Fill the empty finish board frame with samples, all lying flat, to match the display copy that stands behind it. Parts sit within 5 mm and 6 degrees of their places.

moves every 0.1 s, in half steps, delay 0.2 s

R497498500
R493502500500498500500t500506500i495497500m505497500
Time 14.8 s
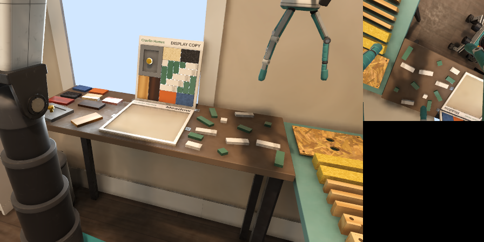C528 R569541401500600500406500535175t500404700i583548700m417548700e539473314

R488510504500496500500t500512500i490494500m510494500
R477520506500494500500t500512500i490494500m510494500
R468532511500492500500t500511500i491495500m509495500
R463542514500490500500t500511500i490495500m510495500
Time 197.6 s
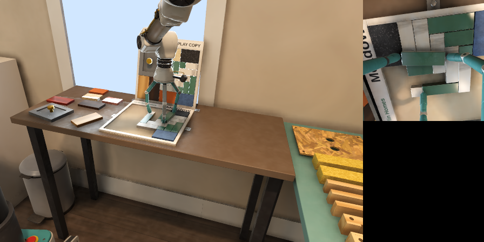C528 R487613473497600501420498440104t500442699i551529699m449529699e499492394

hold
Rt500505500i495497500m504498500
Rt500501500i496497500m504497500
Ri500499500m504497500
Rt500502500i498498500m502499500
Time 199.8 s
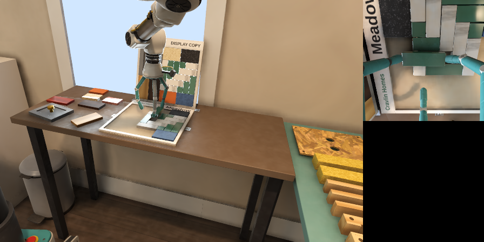C528 R475611480497600501428499431088t500447700i545528700m460523699e497495400

hold
R497500497
R495504497500498500500
R494512500
R496518499
R498520499
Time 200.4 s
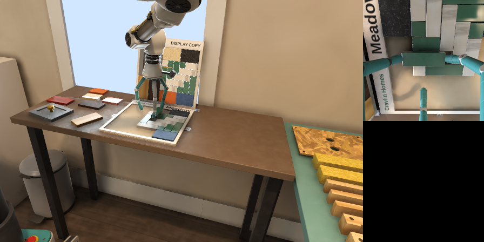C528 R475612480497600501429498430088t500447700i545528700m460523699e497496400

R499516498
R498508499t500502500i498497500
R498502499t500499500i500500501
Ri501500500m499501500
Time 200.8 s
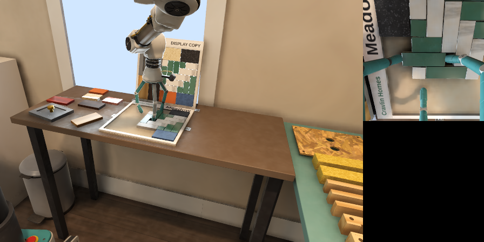C528 R475615480497600501429498430089t500447700i545528700m460523699e497497401

Rt500498500i501501500m498501500
Rt500498500i502501500m497502500
Rt500497500i503501500m497502500
Rt500497500i504501500m492504500
Ri502500499m493504500
hold
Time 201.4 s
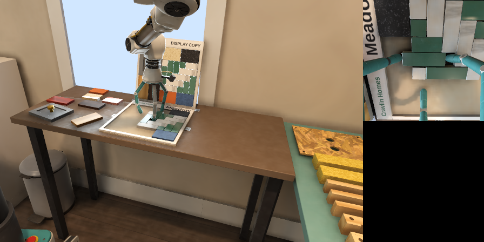C528 R475616480497600501429498430096t500444700i549530700m457525699e497497401

hold
R498492499492500502500i500499500
R496484501479502506500
R492482500475502507500
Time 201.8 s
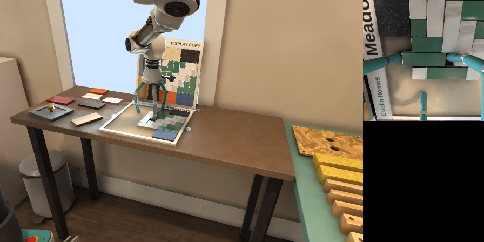C528 R475616480497600501429498430102t500442700i550529699m451528699e497498402

R488488493
R489494482
R492496477
R494496477500500500500
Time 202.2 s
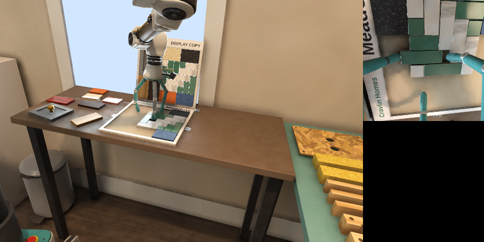C528 R474614479493599489428488431102t500442700i550529699m451528699e495500406

R494498483
R495498487
hold
hold
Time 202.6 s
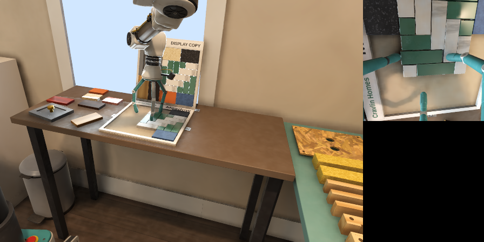C528 R473613476493599489428487431102t500442700i550529699m451528699e496498404

Rt500501500
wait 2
R498490501
R499480502
R499472502499504498500t500502500
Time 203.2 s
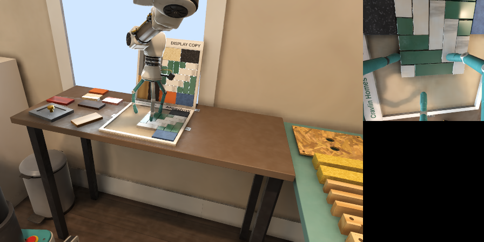C528 R473613475493599489428487431102t500442700i550529699m451528699e496498404

R498472501501508496500t500503500i497499500m502499500
R496482499500520492500t500508500i492496500m507496500
R495494497501530489500t500512500i489494500m510494500
R493500498501536487500t500512500i490494500m510494500
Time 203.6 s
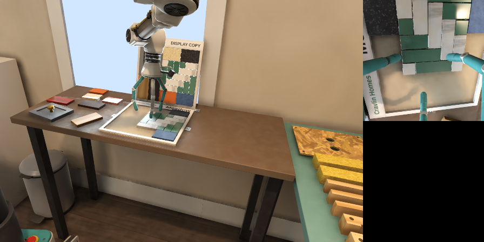C528 R473609476495599489426489434099t500445700i549528699m452528699e497497403

R491502498502540485500t500512500i490494500m510494500
R491500496502542483500t500503500i495497500m505497500
R491498496502542483500t500504499i494496499m506496499
R491494496504540484500t500502500i498498500m503499500
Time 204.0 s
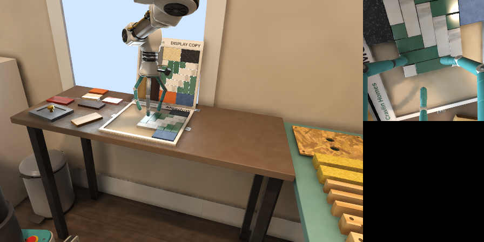C528 R472610476500600490412496453069t500460700i535521699m464521700e496498403

R491494498504540484500t500505500i496498500m504498500
R491496496506542484500t500501501i500500501m500500501
R493496498506542484500
R491498498507542486500t500499500
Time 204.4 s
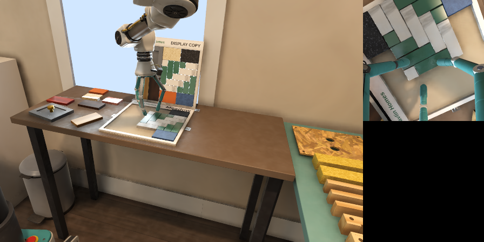C528 R472609475508599491403506477060t500464699i531518699m469518699e496499404

R491498498509540485500
R493500498509540485500
R493500496509540485500
R493500496509536487500
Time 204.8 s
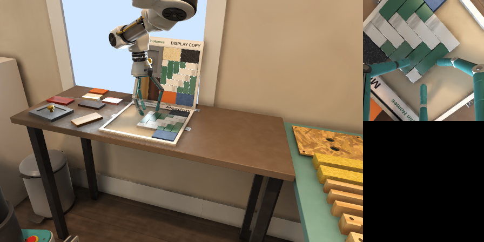C528 R471609476515599493401516504062t500463700i532518700m468519700e495501405

R495500497508528490500
R498500499505516495500
R498498499501508498500
R498498499
